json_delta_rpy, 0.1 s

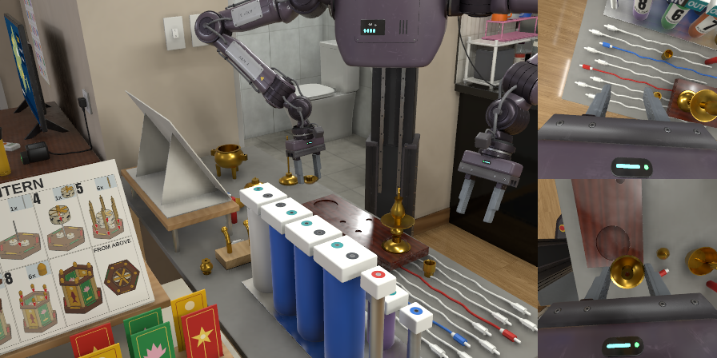R 176 -206 119, 12 14 -98, 79 -62 1, 52. L 491 248 213, 36 -21 -91, -50 -87 0, 50. Base. Camera 1552 199 733, -86 -33 -39, -34 94 -5

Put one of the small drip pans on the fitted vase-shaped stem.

{"right": {"position": {"x": 14.4, "y": 11.7, "z": 5.3}, "rotation": {"roll": 0.0, "pitch": 0.2, "yaw": 3.1}, "grip": 0.38}}
